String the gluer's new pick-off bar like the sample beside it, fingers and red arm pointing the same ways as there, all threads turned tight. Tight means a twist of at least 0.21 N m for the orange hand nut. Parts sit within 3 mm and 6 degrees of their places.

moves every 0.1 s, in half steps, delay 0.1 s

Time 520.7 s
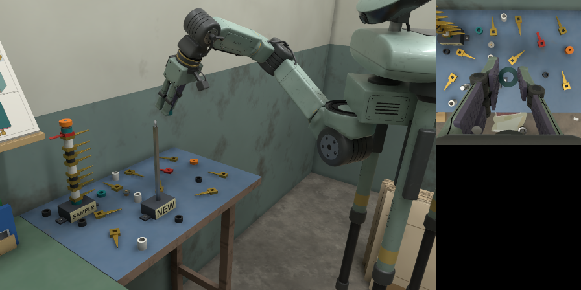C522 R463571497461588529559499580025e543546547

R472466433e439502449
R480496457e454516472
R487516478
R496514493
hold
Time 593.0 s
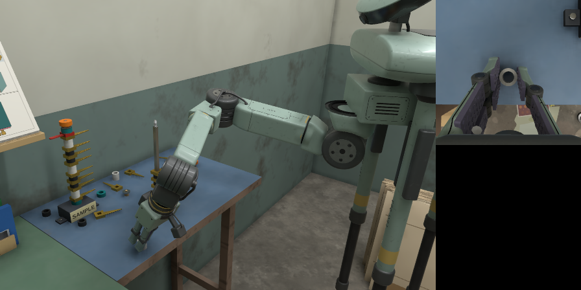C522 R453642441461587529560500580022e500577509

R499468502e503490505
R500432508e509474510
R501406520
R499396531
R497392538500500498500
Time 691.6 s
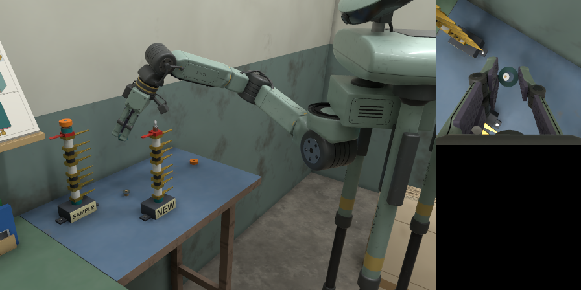C522 R431593506452587506513500599026e530570552

R565408454500540498500
R566422441500540498500
R568436433500540500500
R564458432500534500500
R552484441500526498500
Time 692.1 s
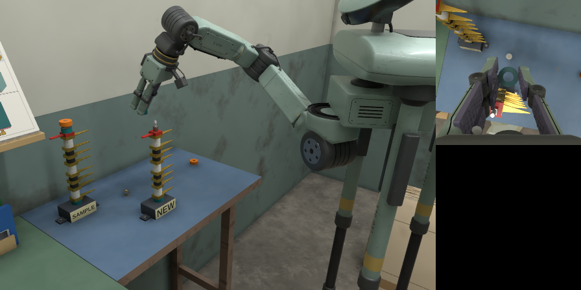C522 R449570493457587523547500588026e531548542

R532508460500516498500
R517522477500508498500
R508518490
hold
hold
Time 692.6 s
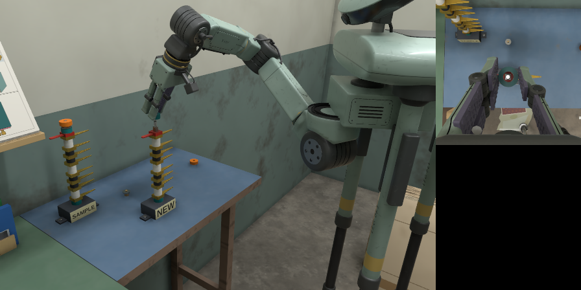C522 R457571483461587529559500581026e530543537

hold
R500502500
R500506500
R500508500
R500510500
R500512500
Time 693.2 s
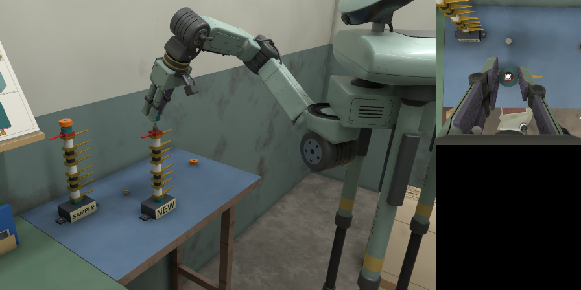C522 R457572483461588529559500581026e530543538

R500512500
R500510500
R500510500
R500510500
R500510500
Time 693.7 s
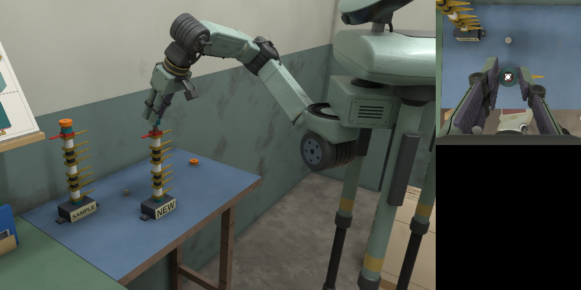C522 R457575483461588529559500581026e530544538

R500508500
R500508500
R500508500
R500510500
R500510500
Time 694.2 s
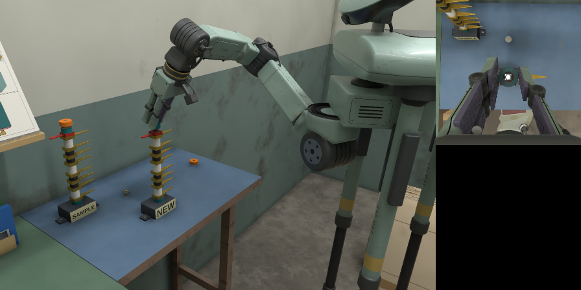C522 R457578483461588529559500581026e529545539

R500510500
hold
hold
hold
R502500500500500500512
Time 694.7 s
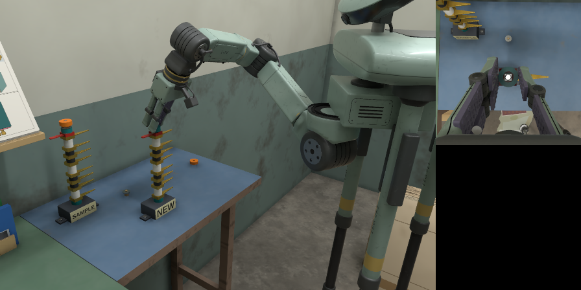C522 R457579483461588529559500581026e529546539

hold
R500500500
hold
hold
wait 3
R510482491498502499500
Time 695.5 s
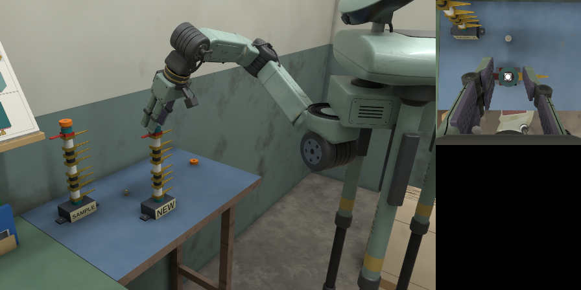C522 R457579483461588529559500581038e529546539

R517464486497502495500
R503458493494502491500
R479462507489506486500
R452466522483514479500
R431470530480518474500
